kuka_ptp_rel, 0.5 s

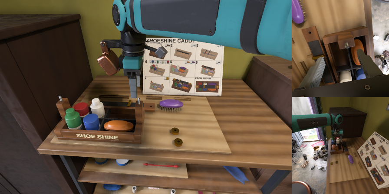R joints -53 11 84 0 84 -55, 492 570 986, 0 1 -100, -95 -30 -1, 66. Camera 98 366 1245, 77 32 -55, 38 -92 -1

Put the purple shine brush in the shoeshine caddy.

PTP_REL {A1 9.70, A2 2.42, A3 -2.33, A4 0.07, A5 -0.13, A6 -9.70}
